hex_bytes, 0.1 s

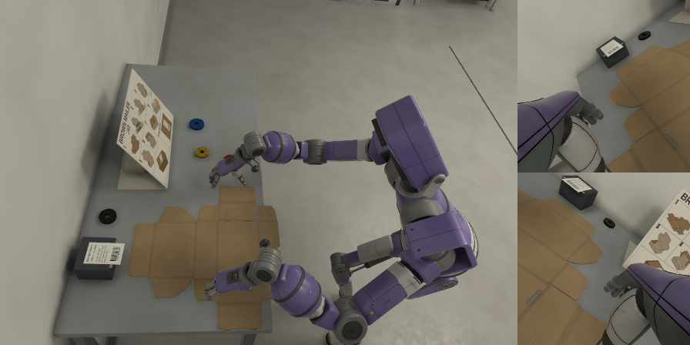R 12 1176 907, 13 99 1, -99 13 -5, 96, tips 15 -12 123, 21 106 124, 4 106 125, -13 107 122. L 34 1123 472, 8 100 4, 100 -9 4, 96, tips 15 12 123, 21 -106 124, 4 -106 125, -13 -107 122. Base. Camera 2054, 8 77 63, 99 -11 0

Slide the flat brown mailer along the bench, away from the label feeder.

8008008008008008000008008008008008008008008008008008008007CE7FE8B87D67DE7F1000800800800800800800800800800800800800800800800
